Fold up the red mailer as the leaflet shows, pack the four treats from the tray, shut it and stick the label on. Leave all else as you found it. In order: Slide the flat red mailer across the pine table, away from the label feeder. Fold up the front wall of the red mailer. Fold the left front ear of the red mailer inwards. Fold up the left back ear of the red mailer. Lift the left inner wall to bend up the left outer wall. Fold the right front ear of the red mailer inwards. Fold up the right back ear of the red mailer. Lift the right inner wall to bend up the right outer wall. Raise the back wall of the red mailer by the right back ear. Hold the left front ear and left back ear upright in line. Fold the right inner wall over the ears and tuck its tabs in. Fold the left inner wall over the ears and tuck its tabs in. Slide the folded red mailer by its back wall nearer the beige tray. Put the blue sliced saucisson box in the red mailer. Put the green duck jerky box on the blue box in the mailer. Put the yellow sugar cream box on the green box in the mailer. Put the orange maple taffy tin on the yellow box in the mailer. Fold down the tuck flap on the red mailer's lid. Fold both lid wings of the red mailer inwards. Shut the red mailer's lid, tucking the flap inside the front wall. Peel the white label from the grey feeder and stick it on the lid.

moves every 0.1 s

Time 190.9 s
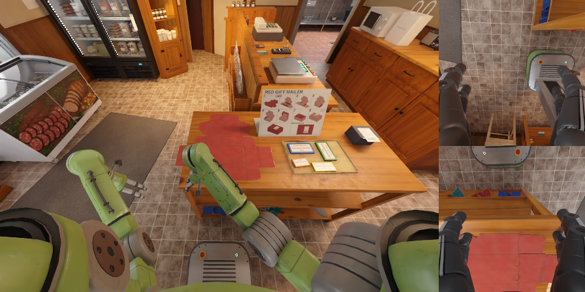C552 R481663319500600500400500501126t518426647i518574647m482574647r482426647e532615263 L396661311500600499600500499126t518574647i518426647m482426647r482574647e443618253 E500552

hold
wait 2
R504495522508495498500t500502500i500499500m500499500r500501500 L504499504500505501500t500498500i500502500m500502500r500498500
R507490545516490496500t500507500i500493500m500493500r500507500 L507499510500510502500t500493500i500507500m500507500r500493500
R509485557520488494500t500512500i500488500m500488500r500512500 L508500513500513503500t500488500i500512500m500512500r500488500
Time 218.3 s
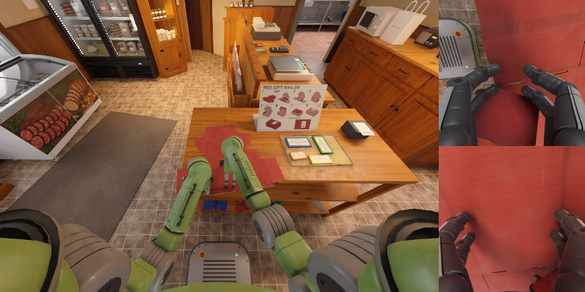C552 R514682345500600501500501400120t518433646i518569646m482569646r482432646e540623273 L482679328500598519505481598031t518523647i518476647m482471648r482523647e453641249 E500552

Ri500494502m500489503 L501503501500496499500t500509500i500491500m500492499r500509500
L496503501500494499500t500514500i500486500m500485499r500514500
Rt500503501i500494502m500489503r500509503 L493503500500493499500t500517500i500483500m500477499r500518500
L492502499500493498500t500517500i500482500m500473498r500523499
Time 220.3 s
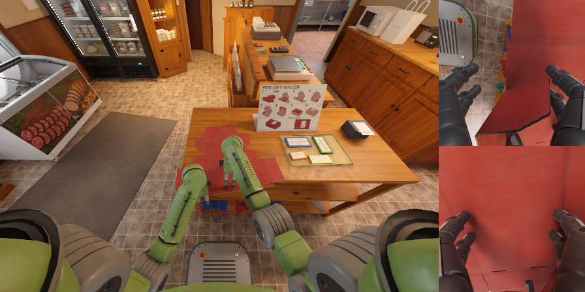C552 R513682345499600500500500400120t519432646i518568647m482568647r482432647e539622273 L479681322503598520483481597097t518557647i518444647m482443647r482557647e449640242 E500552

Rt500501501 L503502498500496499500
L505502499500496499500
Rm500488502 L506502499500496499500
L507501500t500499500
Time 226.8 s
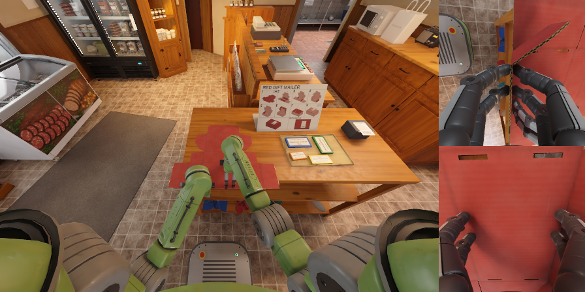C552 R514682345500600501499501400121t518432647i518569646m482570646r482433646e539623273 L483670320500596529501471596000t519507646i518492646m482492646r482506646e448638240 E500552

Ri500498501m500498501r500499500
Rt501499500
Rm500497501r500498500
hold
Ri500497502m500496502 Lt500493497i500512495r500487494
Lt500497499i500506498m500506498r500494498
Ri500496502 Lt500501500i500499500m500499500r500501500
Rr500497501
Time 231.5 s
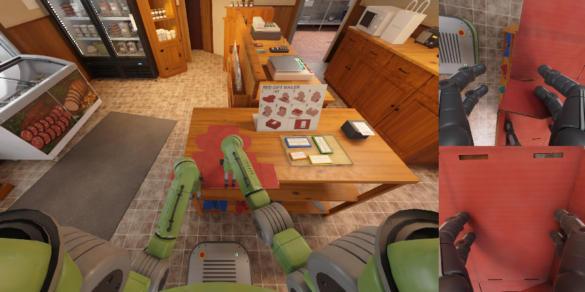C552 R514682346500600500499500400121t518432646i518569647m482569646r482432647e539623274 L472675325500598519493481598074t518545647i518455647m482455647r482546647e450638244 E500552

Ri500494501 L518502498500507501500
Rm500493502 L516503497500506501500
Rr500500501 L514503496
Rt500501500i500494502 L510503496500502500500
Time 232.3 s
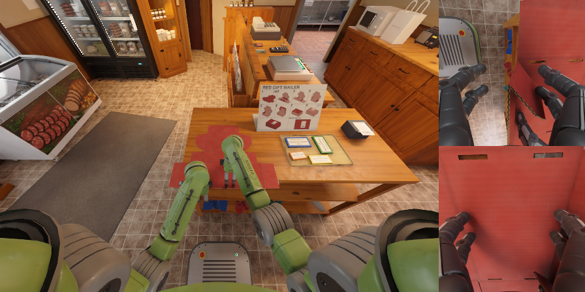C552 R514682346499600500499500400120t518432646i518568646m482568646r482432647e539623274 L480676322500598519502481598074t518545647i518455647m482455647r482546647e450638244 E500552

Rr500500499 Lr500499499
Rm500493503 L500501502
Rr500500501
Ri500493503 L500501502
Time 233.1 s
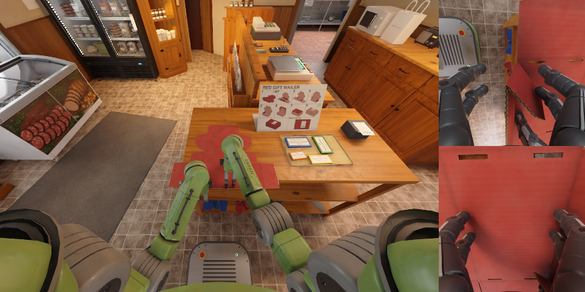C552 R514682346500600500499500400121t519432647i518568647m482568647r482432647e539623274 L480677322500598519502481598074t518545647i518455647m482455647r482546646e450638244 E500552

L505502499
Rm500493502 L508503497
L508504497499500500500
Rm500492501 L507503497
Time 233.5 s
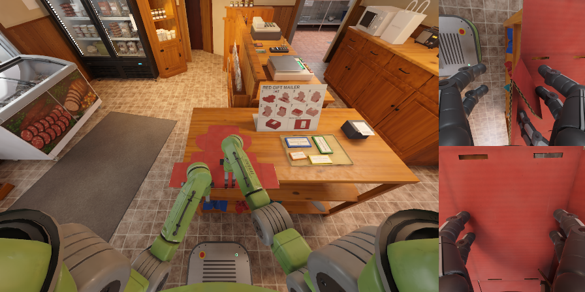C552 R514682346500600500499500400121t519432647i518568647m482568647r482432647e539623274 L483677321500598519501481598074t518545647i518455647m482455647r482546647e450638244 E500552

Ri500493501 L505502498
L502502499
Lr500498500
Rm500493502 L499500502
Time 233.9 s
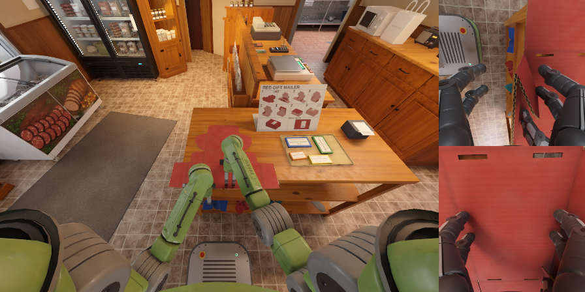C552 R514682346500600500499500400121t519431647i518568646m482568646r482431647e539623274 L484678320500598519501481598074t518545647i518455647m482455647r482546647e450638244 E500552

R501513497 L493496506
R501511497t500501499 L485490509
L481480506
L481471500
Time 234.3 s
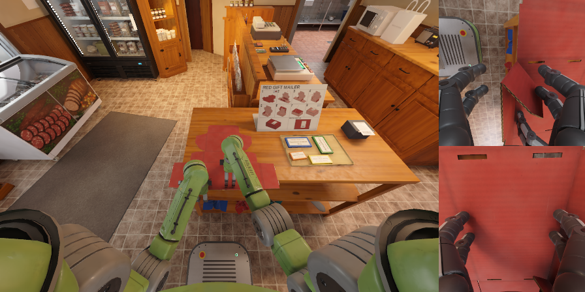C552 R514682345500600500499500400120t519432646i518568646m482567646r482431647e539623273 L479673321500598518501482598074t518545647i518455647m482455647r482545647e450637243 E500552

Ri500494503m500494503r500502501 L484462492e499491498
Rt500500501 L488459488r500500499
L494473492r500501500
Rr500502500 L498490497r500501500
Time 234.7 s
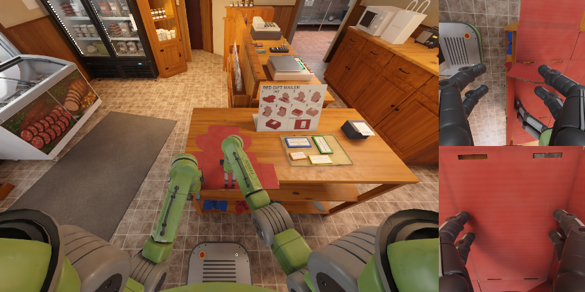C552 R514682346500600500499500400120t519432647i518568647m482567647r482431647e539623274 L474659318500598519501481598074t518545647i518455647m482454647r482545646e450633242 E500552

hold
Rm500495501
Ri500494501
Rr500502501
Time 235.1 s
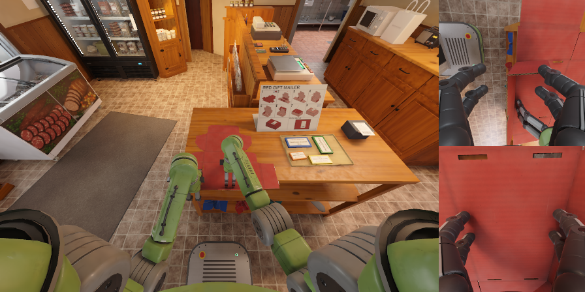C552 R514682346500600500499500400120t519432647i518568647m482567647r482432646e539623274 L474659318500598519501481598074t518545647i518455647m482454647r482546647e450633242 E500552

Rm500495501
Ri500495501 L499500503500498499500t500497500i500504500m500504500r500496500
Rr500503501 L494498510499492496500t500491500i500509500m500509500r500490500
Rm500496502 L489496517499486493500t500488500i500512500m500512500r500488500
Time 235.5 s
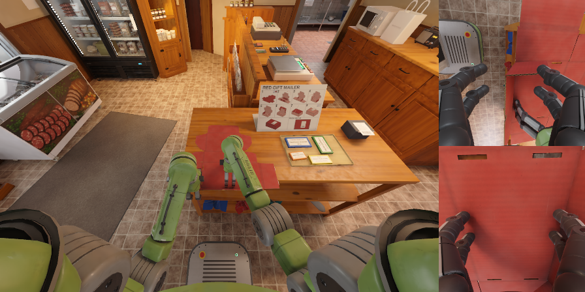C552 R514682346500600500499500400120t519432647i518568647m482567647r482431646e539623274 L473659318501598518499482598071t518544647i518457647m482456647r482544647e450632243 E500552

L487495521498483492500t500488500i500512500m500512500r500488500
L487495521498482492500t500499500i500502500m500502500r500498500
L488495520498483492500t500492498i500512498m500512498r500488498
L488495520499483492500t500496500i500503500m500504500r500497500
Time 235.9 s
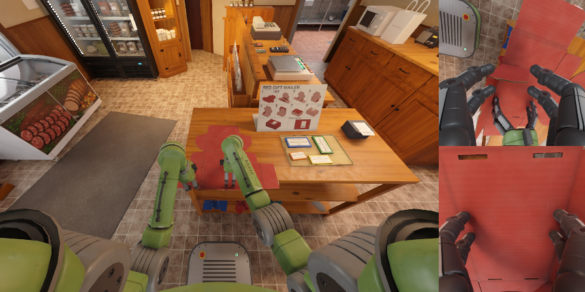C552 R514682346500600500499500400120t519432647i518568647m482568647r482432647e539623273 L468657327509598516471487595048t518533647i518468647m482468647r482532646e451629249 E500552

L488495520499483493500t500494499i500507499m500508499r500493499
L487495520499483493500t500501501i500499501m500499501r500501501
Rm500496501 L488495520498483492500t500500501m500499500r500500501
Ri500496502 L488495520498483492500t500500501i500499500m500499500
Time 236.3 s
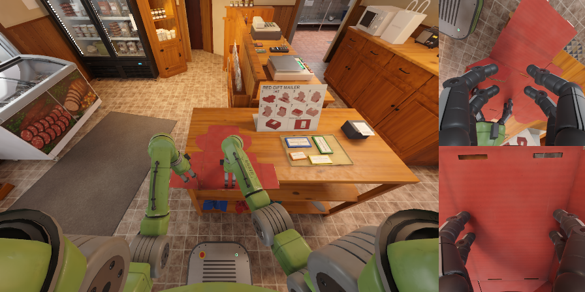C552 R514682346500600500499500400119t519432647i518568647m482568647r482432647e539623273 L463655334515597517450492586040t518528647i518473646m482473646r482528646e451627256 E500552

L488497520498483492500t500499500
L489498521499483492500
R501511497 L490499522499483492500
R501511497501500500500t499499499 L492501523497483492500
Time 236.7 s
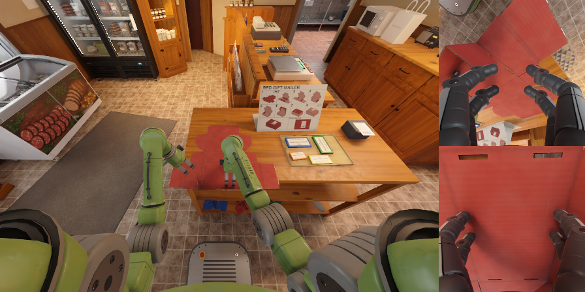C552 R514682346500600500499500400120t519432647i518568647m482568647r482432647e539623273 L458654344523596519428503570040t518528647i518472646m482472646r482528647e449625262 E500552

R501510496504500500500m500496501 L493503524494485490500
R501510495507500500500 L493505525492487489500
R501509495511500500500 L494506526492488488500
R501508494514500500500t501500500 L496507526492489488500
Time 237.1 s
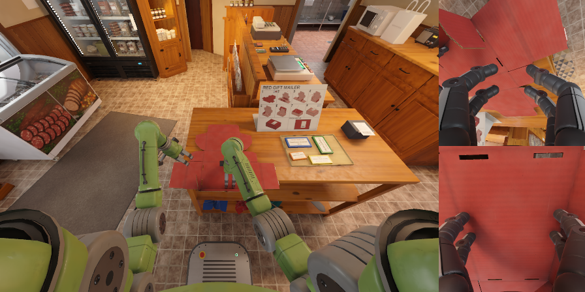C552 R514682345500600508499508400121t518431646i518568647m482568646r482433647e540625268 L456655354534593514418522553040t518528647i518472646m482472646r482528647e446621273 E500552

R501508494514500500500 L497509525492488488500
R501508495513500500500t501501501r500501501 L498510524491488489500
R501509496511500500500i500496501 L499511524491488489500
R501509497508500500500 L499512524492488488500
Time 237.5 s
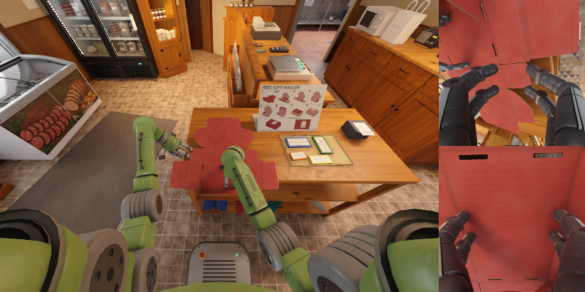C552 R514681345500597524499524403120t519432647i518568647m482568647r482432647e543629259 L455659364547588509416542535040t518528647i518472646m482472646r482528647e442617285 E500552

Ri500496501 L499515523492488488500
L500521521492490490500
Rr500502500 L503534519495493494500
L507539515
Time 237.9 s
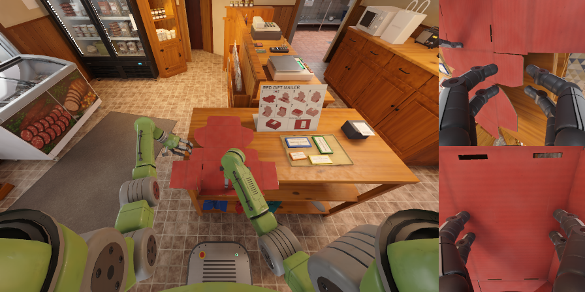C552 R514680344500596527499527404120t519432647i518568647m482567646r482432647e544629258 L455666372558581507419556519040t518528647i518472646m482472646r482528647e438616294 E500552

Rm500497502 L515526508
L520508503
Rt499500500 L522500499501500500500
L519496498
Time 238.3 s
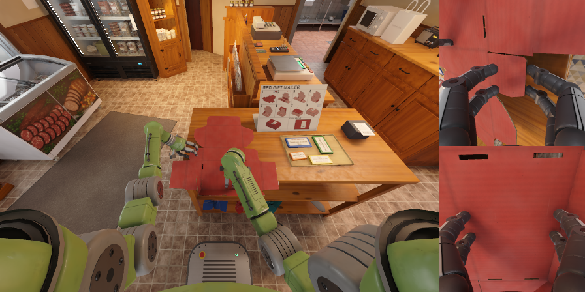C552 R514680344500596526499526404120t519432647i518568646m482568647r482432646e544629258 L462674375558581507419557517040t518528647i518472646m482472646r482528647e441618295 E500552

L511490497
Rr500501501 L504485495
L502481495501499500500
R501511499 L504482494501498500500
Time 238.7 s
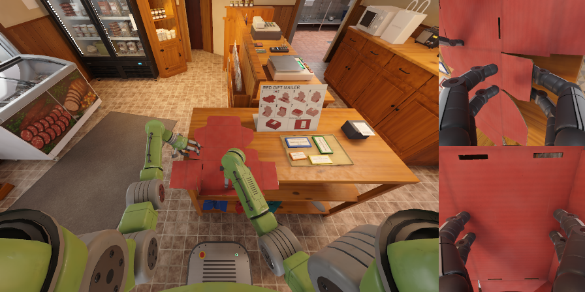C552 R514680344500596527499527404120t518432647i518568647m482568647r482432647e544629258 L465669373558581508419557517040t518528647i518472646m482472646r482528647e442618292 E500552

R501512500498501499500m500496501 L508484497500498499500
R501512501494501499500 L511488500497498499500t500499499
R501513502491500499500m500497501 L515493504495497500500
R501513502490500499500t500501500 L519497507494496501500r500499499
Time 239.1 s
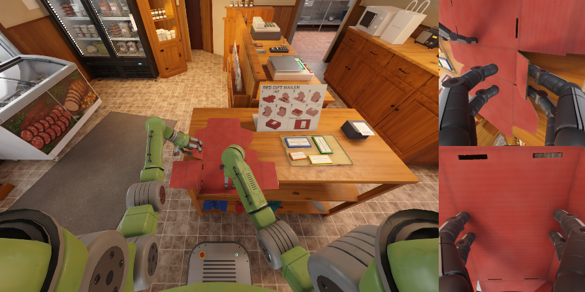C552 R514681345500598519499519402120t518432647i518568647m482568647r482432647e542628262 L469663373558581509419557513040t518528646i518472646m482472646r482529647e444617292 E500552

R501513501490501499500i500497502m500497501 L522500508494496503500
R501513500491501500500t501500500 L525501507494497504500
R501513499492500500500 L526504506494498505500
R501513498494500500500i500496501 L526506505494499506500
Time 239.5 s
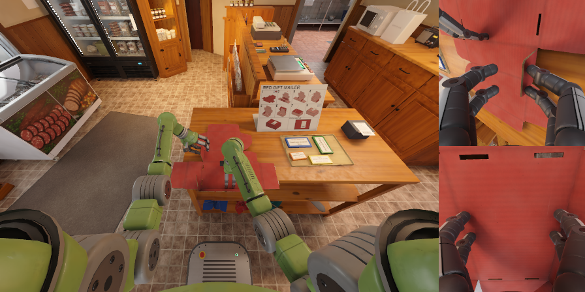C552 R514682345500600505499505400121t519432647i518569647m482568647r482433647e540624270 L479664375554584504416554504040t518528646i518472646m482472646r482529646e448614296 E500552

R501512497496501500500 L526508503495500506500r500499500
R501511497498501500500r500499500 L525509502496500505500
R501511496r500500499 L523511501498500505500t500499500
Rr500501500 L521512500500500505500
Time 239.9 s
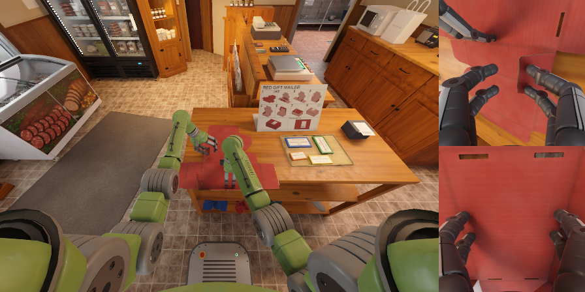C552 R514682345500600500499500400121t519432647i518568647m482568647r482432647e539623273 L489668376547588499412547501040t518528646i518472646m482472646r482528646e454612300 E500552

Rt499500500r500501500 L518513499501500505500
Rr500500501 L514512500t500501500
L510510500500500502500
L506508499
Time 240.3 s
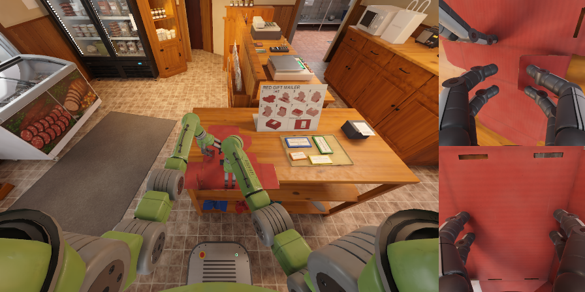C552 R514682345500600500499500400121t518432646i518568647m482568647r482432647e539623273 L494673376542591499409542501040t518528646i518472646m482472646r482528646e458613300 E500552

L503504499
hold
Rt500501500
L500500500
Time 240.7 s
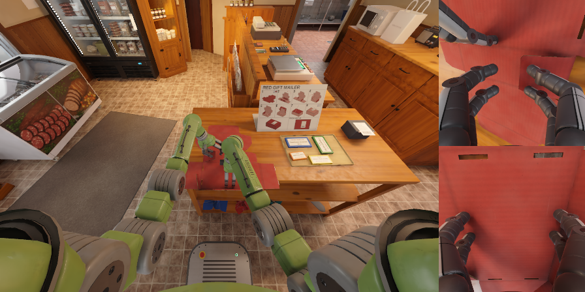C552 R514682345500600500499500400121t518432646i518568647m482568647r482432647e539623273 L495674376542591499409542501040t518528646i518472646m482472646r482528646e458613300 E500552

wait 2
Rt501500501
Rr500501500
L500500499
Lr500500501
Rm500497501
